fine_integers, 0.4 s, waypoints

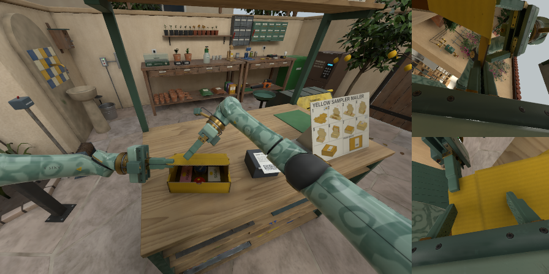R 522 57 176, -46 67 -58, 79 1 -61, 88. L 470 113 186, 1 -100 -1, 48 0 88, 2. Base. Head 0 37. Camera 174 0 515, 80 0 -60, 0 -100 0
52238,5742,17609,-17318,-13480,-623,8831,47021,11331,18580,15417,4089,-3836,229,0,0,0,7,6483

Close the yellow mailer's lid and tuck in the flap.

51632,6259,16849,-18775,-17128,309,8540,46836,11566,14444,15690,-2667,2841,3,7,30,-5,16,6482
